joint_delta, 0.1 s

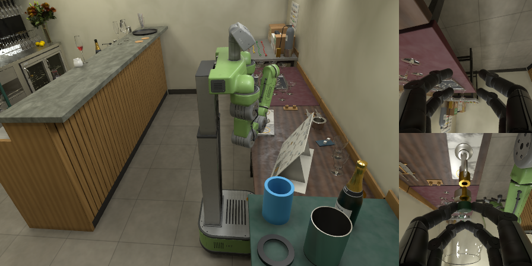R joints -66 0 74 72 60 -124 -61, 238 331 333, 2 74 -67, -100 0 -2, 18, tips 19 -18 146, 18 16 146, -18 4 146, -18 -7 146. L joints 99 -9 48 81 43 -93 -81, 62 757 119, 16 69 -71, -97 23 0, 42, tips 18 29 147, 18 -29 147, -18 -28 146, -18 28 146. Torso joints 624. Base. Camera 53 -1322 1022, -15 83 -53, 99 13 -7

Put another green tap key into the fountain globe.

R500493496508495507495485t500510496i500485494m500484492r500515493 L500500500500500500500499t500500500i500499500m500500500r500500500 B500500500
